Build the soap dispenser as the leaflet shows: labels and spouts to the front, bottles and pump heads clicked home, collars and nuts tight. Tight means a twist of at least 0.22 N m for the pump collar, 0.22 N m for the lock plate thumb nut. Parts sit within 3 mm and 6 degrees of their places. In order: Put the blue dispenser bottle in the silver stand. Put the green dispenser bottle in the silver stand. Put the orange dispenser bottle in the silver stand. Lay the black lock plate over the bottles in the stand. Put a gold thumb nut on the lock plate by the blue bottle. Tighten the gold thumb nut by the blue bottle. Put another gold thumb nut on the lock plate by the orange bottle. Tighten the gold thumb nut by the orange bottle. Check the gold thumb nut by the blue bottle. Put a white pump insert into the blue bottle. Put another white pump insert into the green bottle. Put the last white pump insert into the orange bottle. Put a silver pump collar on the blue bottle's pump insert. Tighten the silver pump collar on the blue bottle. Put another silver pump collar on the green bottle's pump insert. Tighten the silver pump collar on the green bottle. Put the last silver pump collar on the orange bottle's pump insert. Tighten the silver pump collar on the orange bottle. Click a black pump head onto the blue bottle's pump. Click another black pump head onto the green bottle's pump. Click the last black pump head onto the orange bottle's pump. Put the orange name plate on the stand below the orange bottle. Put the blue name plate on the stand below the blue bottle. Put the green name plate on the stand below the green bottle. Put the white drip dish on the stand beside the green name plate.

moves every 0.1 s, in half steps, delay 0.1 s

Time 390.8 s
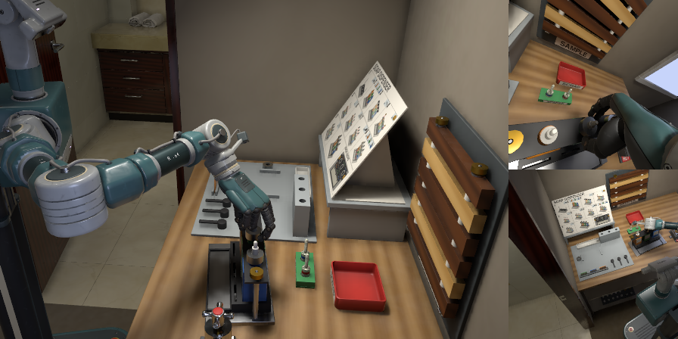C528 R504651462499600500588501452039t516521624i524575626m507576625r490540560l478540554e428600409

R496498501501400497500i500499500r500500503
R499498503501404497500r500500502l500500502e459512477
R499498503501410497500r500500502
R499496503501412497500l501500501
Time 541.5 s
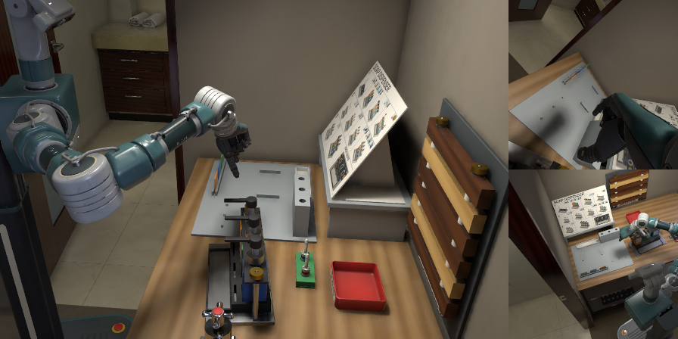C528 R492638515532595499498502600045t515504625i515583626m506543574r490540566l479539560e431604427

R461548600501506474500t500500499i500500499m501500500r500501500l500501500
R463546593502504476500t500502499i500501500l500500501
R465548588502504478500t500503499m500500501l500500501
R466550586500504478500t500502500i500499500
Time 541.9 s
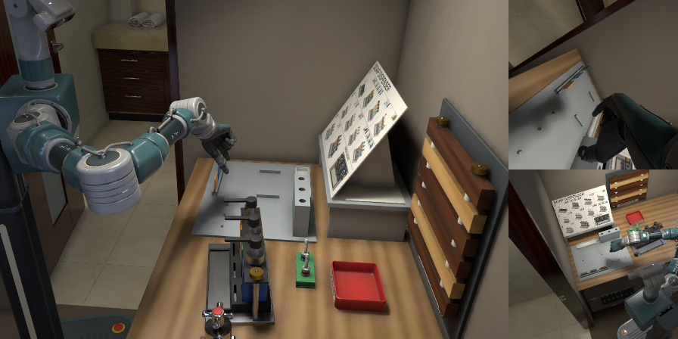C528 R485648536549587498502502600042t515505624i515582625m507543574r490540566l479539560e439605434

R467552587500504477500t500509500i501490499m500500499r500500498l500500498
R466554590500504477500t500503500i500501500m500501500r500499500l500500499
R467554587500504477500m500501500
R473546570501504480500m500500501r500500501l500500501
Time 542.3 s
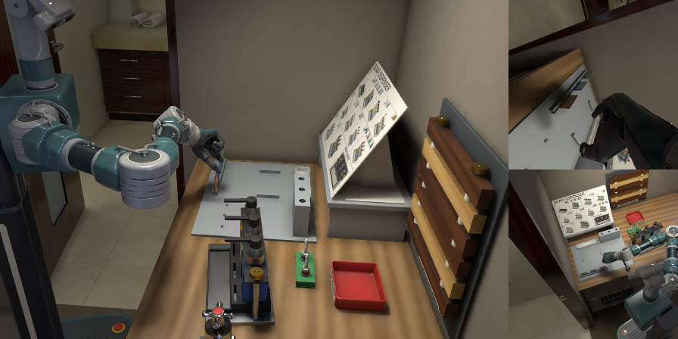C528 R478659555563578496505501600034t515512624i515577625m506544574r490540565l479539559e452612451

R482534548501502487500i500502500e521534556
R490518523
hold
R500500500499500498500
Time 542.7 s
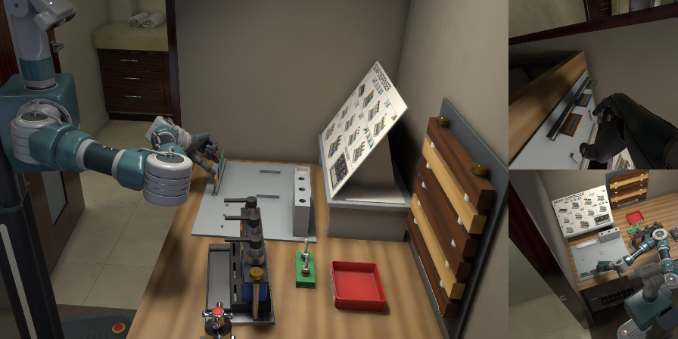C528 R474667566570571495506500600038t515511624i515583625m506544575r490540566l478539560e458620464

hold
hold
R496518501500502500500
R494538500t500503500i500497500
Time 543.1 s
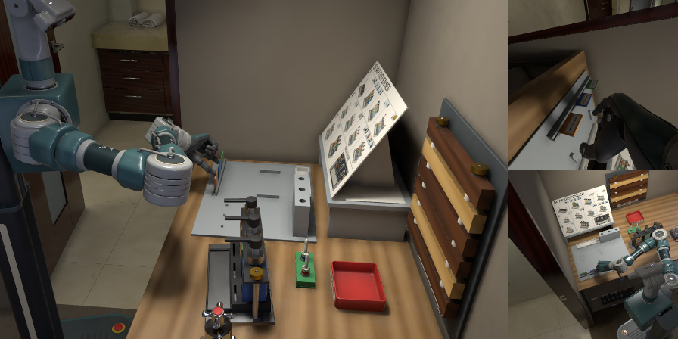C528 R475667566570571495507500600038t515511624i515583625m506544575r490540566l478539560e458621464

R496542500500502500500t500506500i500492500
R498532501i500495500
R497518503t500504500i500495500
R497506503t500500501i500499500
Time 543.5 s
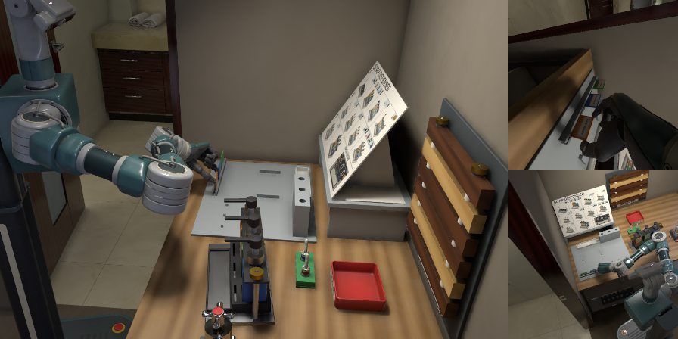C528 R474675565570571494508500600031t515515624i515578625m506544575r490540566l478539560e457627464

Rt501504500i501494499m500500498r500500498l501500499
Rt501505500m500500497r500500497l501500497
Rt501506499i501494499m500500497
Rm500500497r500500497l500500497
